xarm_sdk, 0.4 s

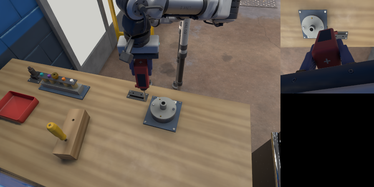R 688 -11 267, 1 0 -100, 5 -100 0, 42. Base. Camera 1073 79 681, -57 -16 -80, -14 99 -10
arm.set_servo_cartesian([687.7, -11.1, 266.9, 179.7, -0.4, 2.6])
arm.set_gripper_position(323)
base.move(0.0, 0.0, 0.0)

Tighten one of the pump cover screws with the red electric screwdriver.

arm.set_servo_cartesian([678.2, 16.9, 252.3, 179.9, -0.2, 2.7])
arm.set_gripper_position(225)
base.move(0.1, 0.1, 0.0)
